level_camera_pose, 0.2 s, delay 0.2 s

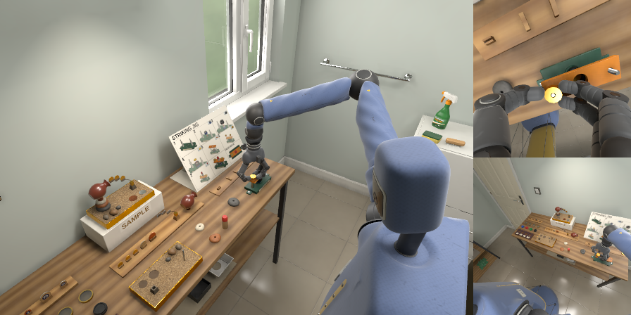R 75 923 1132, 0 100 0, 86 0 50, 21, tips 0 -23 159, 15 20 160, -15 21 160. Base. Camera 995, 0 58 82, 100 0 0
R519731533500600500586500550021t500500500i500500500m500500500 B500500500

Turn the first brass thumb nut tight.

R519731533500600500600500492003t500511495i500492497m500490495
